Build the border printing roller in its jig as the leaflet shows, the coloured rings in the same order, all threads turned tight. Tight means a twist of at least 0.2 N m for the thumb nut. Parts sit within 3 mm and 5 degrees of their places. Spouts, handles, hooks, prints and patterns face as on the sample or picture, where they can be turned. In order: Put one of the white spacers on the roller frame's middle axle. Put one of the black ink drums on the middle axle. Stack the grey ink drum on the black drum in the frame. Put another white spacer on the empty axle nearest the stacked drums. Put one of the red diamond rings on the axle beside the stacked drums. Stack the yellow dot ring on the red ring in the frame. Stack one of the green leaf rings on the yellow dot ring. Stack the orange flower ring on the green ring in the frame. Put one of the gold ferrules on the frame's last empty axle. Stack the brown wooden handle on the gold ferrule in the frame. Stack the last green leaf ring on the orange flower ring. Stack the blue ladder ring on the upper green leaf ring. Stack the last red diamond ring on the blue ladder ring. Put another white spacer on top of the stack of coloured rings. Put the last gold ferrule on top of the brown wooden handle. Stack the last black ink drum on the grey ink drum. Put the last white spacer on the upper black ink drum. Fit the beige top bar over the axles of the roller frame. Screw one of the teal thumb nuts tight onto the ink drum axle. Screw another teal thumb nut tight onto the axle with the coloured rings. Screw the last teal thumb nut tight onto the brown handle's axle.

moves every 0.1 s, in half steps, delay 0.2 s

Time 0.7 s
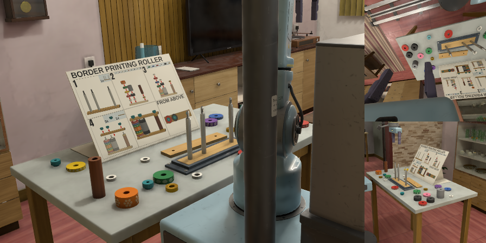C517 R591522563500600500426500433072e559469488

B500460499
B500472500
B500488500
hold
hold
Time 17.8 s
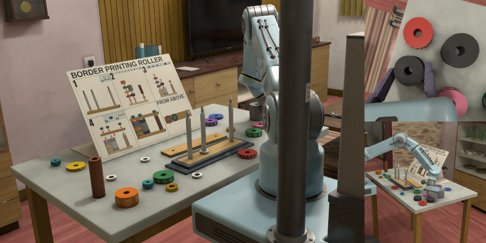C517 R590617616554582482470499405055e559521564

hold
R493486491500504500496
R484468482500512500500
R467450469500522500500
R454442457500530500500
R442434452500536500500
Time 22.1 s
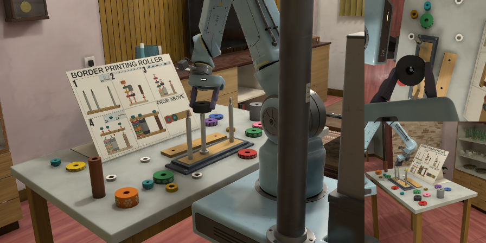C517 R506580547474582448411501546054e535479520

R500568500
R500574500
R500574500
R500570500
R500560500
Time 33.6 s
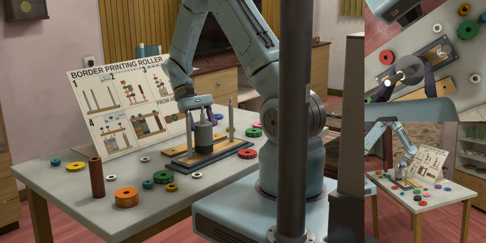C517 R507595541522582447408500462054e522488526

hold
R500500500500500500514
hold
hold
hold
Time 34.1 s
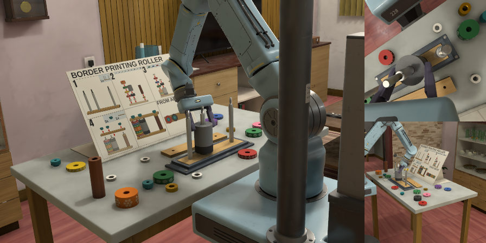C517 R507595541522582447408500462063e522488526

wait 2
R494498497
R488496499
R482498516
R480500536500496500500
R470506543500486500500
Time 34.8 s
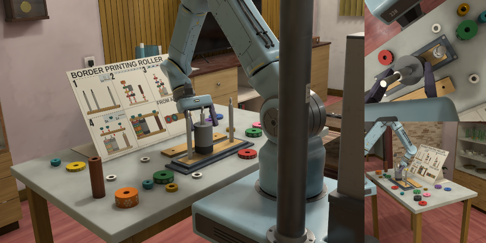C517 R505594541522582447408500461069e521488527

R458512536498472500500
R452518516498462500500
R450522499500458500500
R451520487500456500500
R451516485500456500500
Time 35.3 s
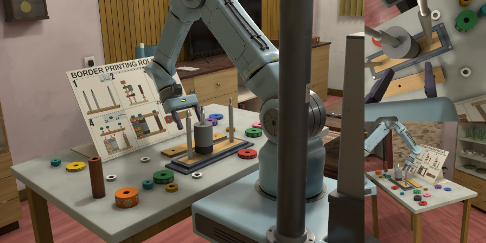C517 R495597549534581453419500441069e512497530

R455514486502456500500
R457512486500456500500
R455512488500454500500
R455510488500456500500
R453508488500456500500
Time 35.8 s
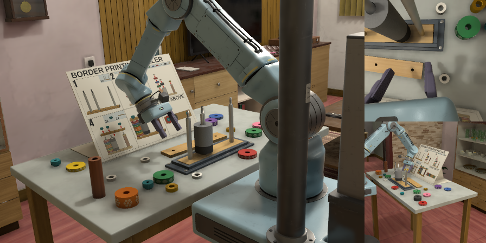C517 R482601546551581471451499413069e501502526

R453510490500456500500
R451512489500458502500
R453512490500462502500
R461512492502472500500
R472510495502482500500
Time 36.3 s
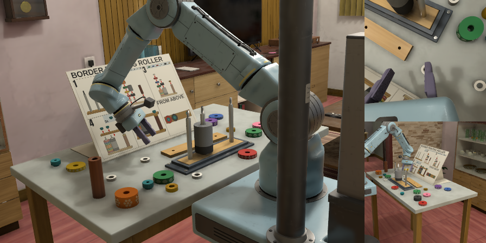C517 R469604543557582494491499400069e492506519

R488508499500488500500
R500508500500492500500
hold
hold
R500500500
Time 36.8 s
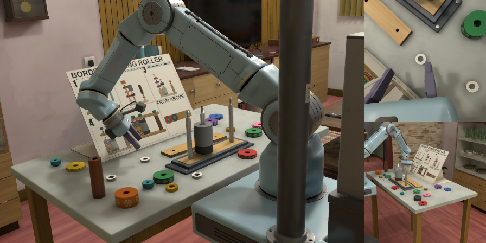C517 R464607542558581503505499400069e489508518

hold
hold
R508516501500500500470
R516532502
R520538500
R518540500
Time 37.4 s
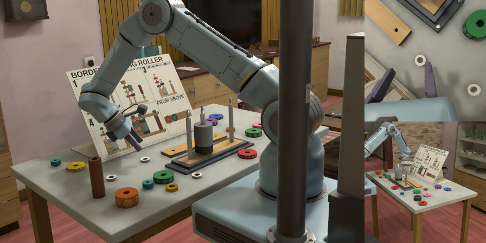C517 R466610542558582502505499400055e488509518

R514536501
R508526501
R504512498
hold
hold
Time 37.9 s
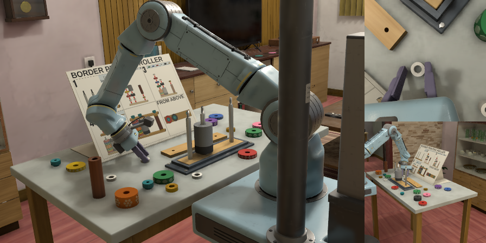C517 R469618542558582502505499400039e487513520

hold
R500500500500500500486
hold
hold
hold
hold
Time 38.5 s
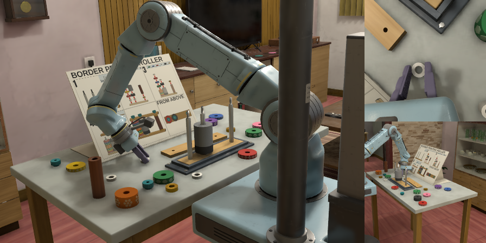C517 R469618542558582502505499400027e487513520

R500500500500500500497
hold
hold
R506484499
R516466496
R531448489
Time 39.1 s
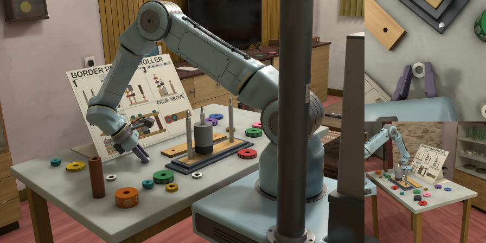C517 R469618542558582502505499400026e488512520

R544434484
R552424483500496500500
R554418485500490500500
R551416487500486500500
R547414490498484500500
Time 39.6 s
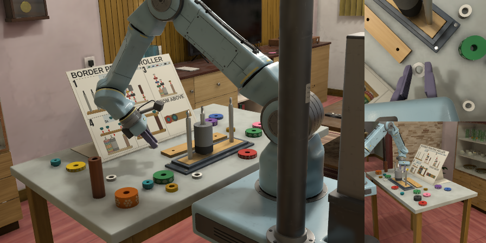C517 R480601538557582504507500400026e500494514

R545414492498484498500
R545414494500486498500
R539428494500492500500
R533442493500496500500
R523460492
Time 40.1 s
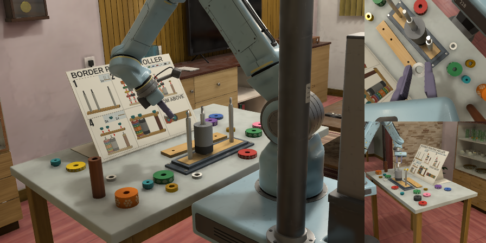C517 R492577536556582512521500402026e518478503

R517478492
R511492493
R507500495
R500504496
R500502498
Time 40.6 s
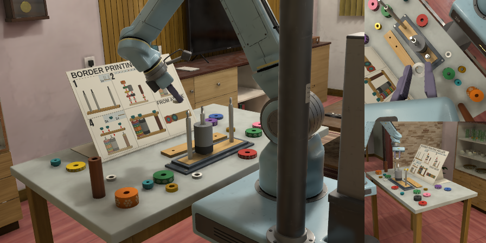C517 R498570534556582512522500402026e524474499

hold
R500500500
hold
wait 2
R518504496
R533512491
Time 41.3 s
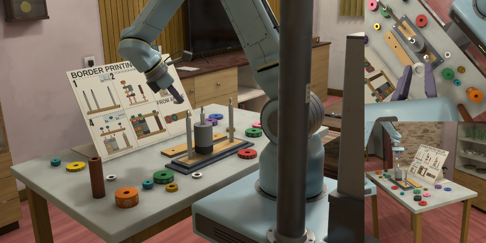C517 R498570534556582512522499402026e524474499

R531524491
R518536496
R508538499
R502536500
R500538500
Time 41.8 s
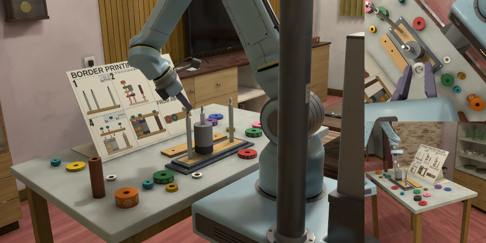C517 R504577532556582512522499402026e524475500

R500542500
R500556500
R500570500
R500578500
R500582500e452546542
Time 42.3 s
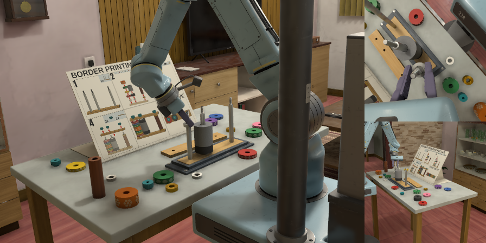C517 R504592532556582512522499402026e515481506

R498580500
R500570500
R500550500
R500532500
R500514500
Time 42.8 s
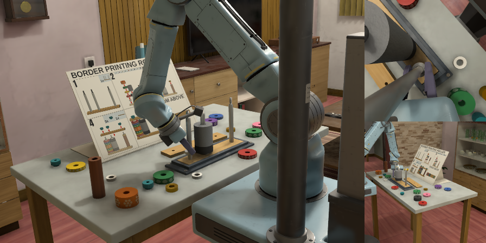C517 R504611532556582512522499402026e503493515

R500504500
hold
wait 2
R500500500500498500515
hold
R500500500500500500500
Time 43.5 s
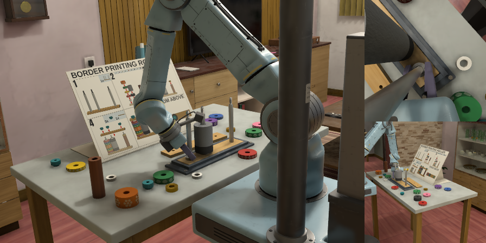C517 R504613532556582512522499402027e502494515

hold
hold
hold
R501498494500500500525
R499494488
R489480487
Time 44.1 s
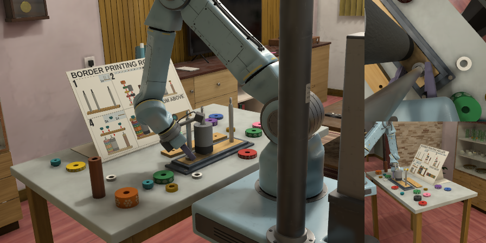C517 R504613531556582512522499403043e502494515

R475462492
R461440492
R452422493
R456410498
R469404507
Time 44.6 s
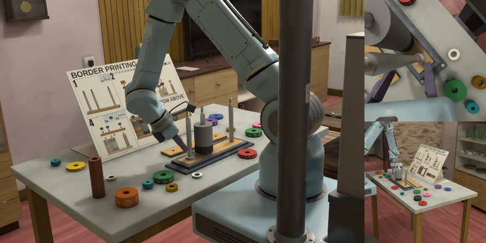C517 R496600529556582513523500403067e506487509

R492404519
R515408532
R540420544
R561436552500498500500
R573454555
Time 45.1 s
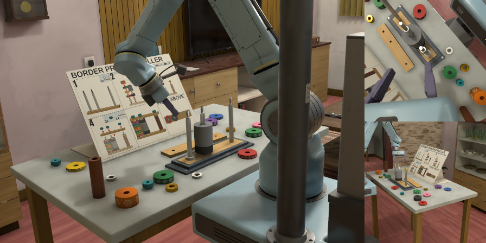C517 R496575535556582513523500403067e521477502

R581470556500498498500
R585484556
R589498557500498500500
R587508554
R587516554
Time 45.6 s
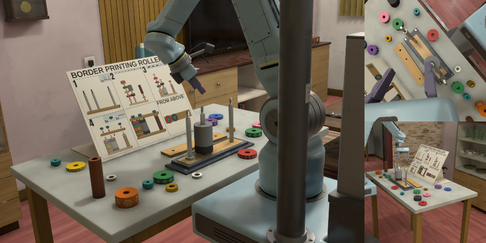C517 R519568551556582513525499403067e534472501

R585522554500498500500
R585528554
R585530552
R582534548502498500500
R582536548
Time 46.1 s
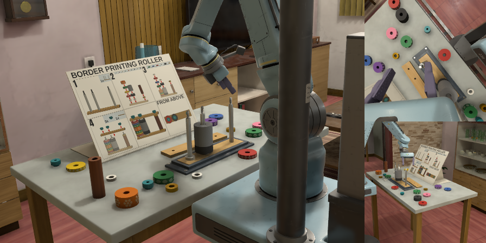C517 R542574566555582513525499403067e539473508

R584540550500498498500
R584542550
R580542548500498500500
R582542548
R582544550502498500500
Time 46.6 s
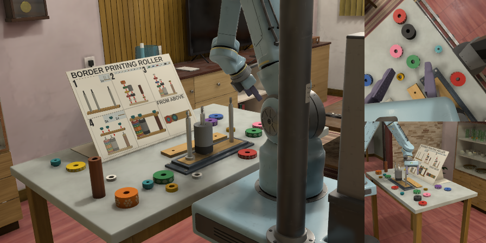C517 R565586579555582514527499404067e543479522

R582544550502496500500
R582542550
R582542550
R578542550
R572540545e541542550
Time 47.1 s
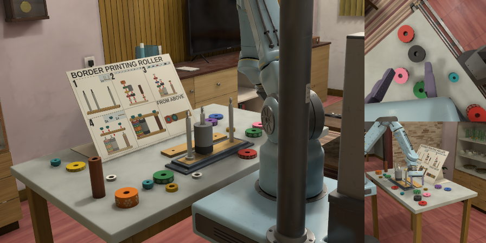C517 R588598593555582515529499404067e550489538

R561534540
R543524530500498500500
R526516523
R517510514
R509506509
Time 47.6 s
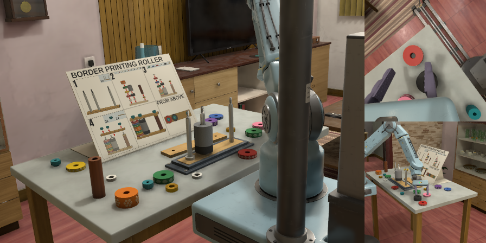C517 R602606602554582516529499404067e559498549

R504502504
R500500502
hold
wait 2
R510514503
R518530504
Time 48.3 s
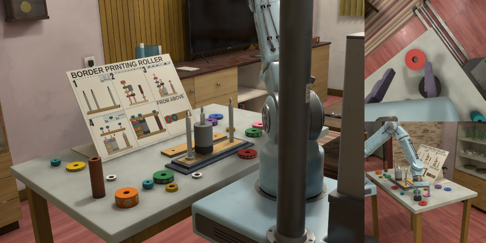C517 R603607604554582516529499404067e559499550

R520540506
R518540506
R514536503
R508526501
R502512500
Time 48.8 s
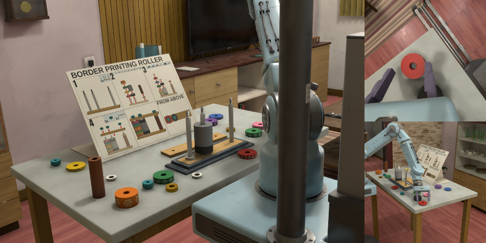C517 R608616605554582516529499404067e560506556

hold
hold
R500500500500500500486
hold
hold
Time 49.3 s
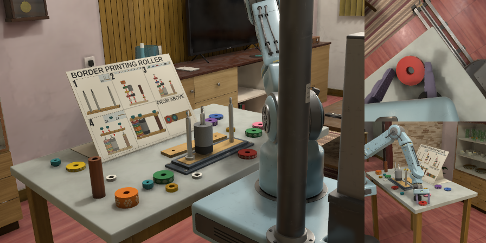C517 R608618605554582516529499404064e560508557

hold
hold
R500500500500500500496
hold
hold
R497482492
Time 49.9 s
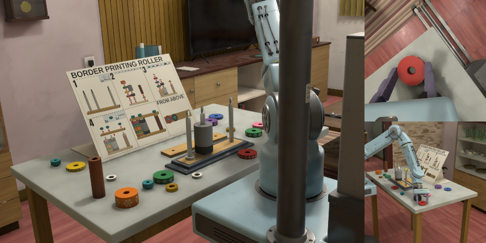C517 R608618605554582516529499404055e560508557

R494460481
R487436467
R478422458
R469416449
R459418444
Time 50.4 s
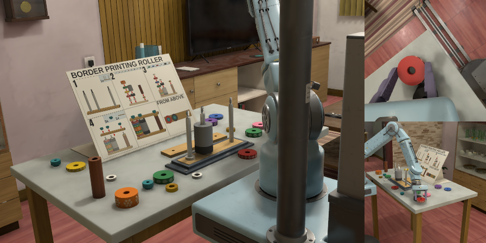C517 R606608600554582516529499404055e559496547

R451426441500502500500
R442432438500504500500
R432444435498506500500
R424456435498508500500
R418466436500510500500
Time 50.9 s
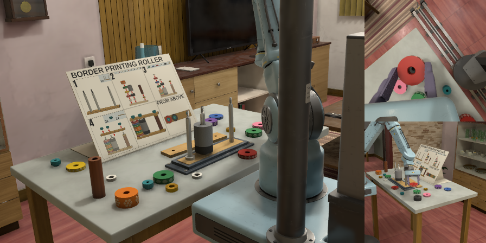C517 R593587584555582516528500404055e553479525

R415474438500510500500
R411480439498508500500
R409484439498508500500
R407484439500510500500
R407482439500510500500
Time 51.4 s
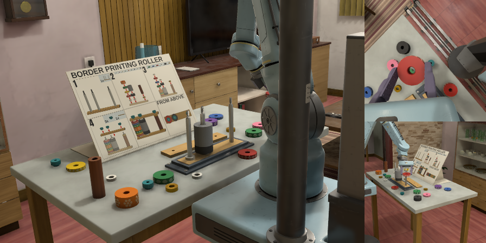C517 R571579567556582511521499402055e547472509

R407482441500508500500
R407482443498506500500
R407482445498504500500
R405482445
R407480447
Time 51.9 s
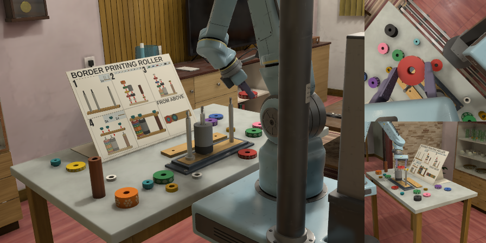C517 R546573550557582508515499401055e542469499

R407482447500502502500
R416488450
R428492455
R449500465
R470504475
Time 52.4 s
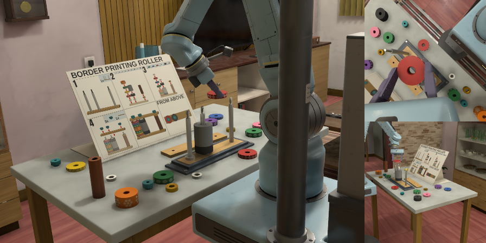C517 R522569536557582508514500401055e537469494

R485508485
R493508491
R498506496
R500502498
hold
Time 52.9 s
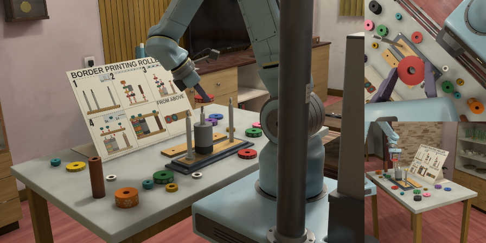C517 R516570531557582507513500401055e534470495

hold
hold
R482500496
R463502492
R449508489
R449514489
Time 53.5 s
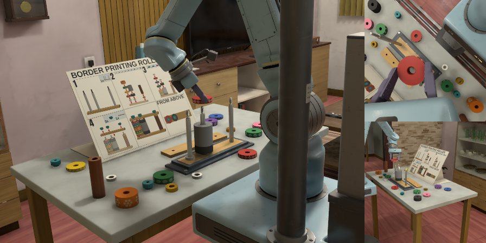C517 R512570530557582507513500401055e532471495

R463524492
R480534496
R494536499
R498534500
R500534500e484514523
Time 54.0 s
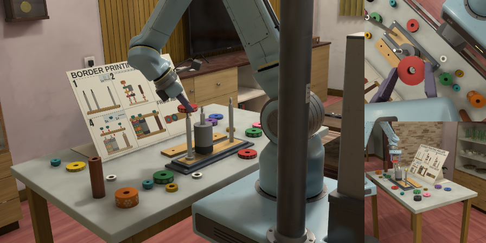C517 R504578528557582507513499401055e524475500

R500538500
R500552500
R500566500
R500574500
R500576500
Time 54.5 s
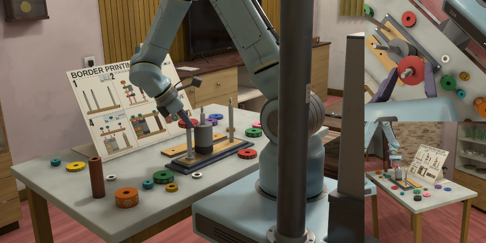C517 R504591528557582507513499401055e516481507

R500574500
R500566500
R500546500500500500500
R500528500
R500512500
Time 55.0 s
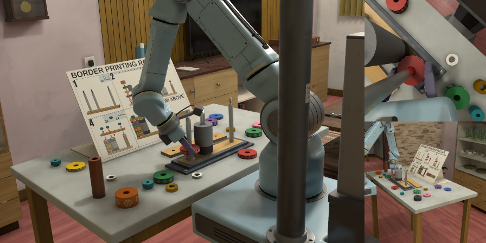C517 R504609528557582507513499401055e504491515

R500504500
hold
hold
R500500500500500500514
hold
hold
